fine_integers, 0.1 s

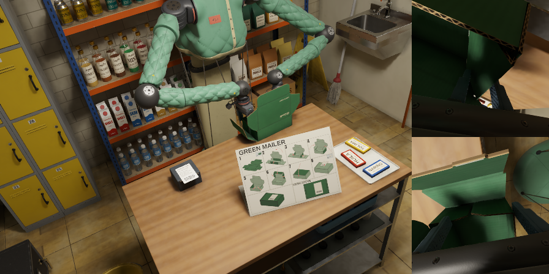R 506 -94 873, 11 1 -99, -99 -5 -11, 109. L 543 125 860, 62 -16 -77, -4 97 -24, 34. Base. Camera 1905 -827 2058, -74 26 -62, 43 89 -15
50630,-9420,87287,-22181,21127,-1115,10859,54275,12541,85975,-1578,24569,-2770,3372,0,0,0

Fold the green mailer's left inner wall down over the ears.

50599,-9435,87159,-22211,21149,-1048,10838,54303,12987,84914,-966,24781,-978,2653,1,1,1
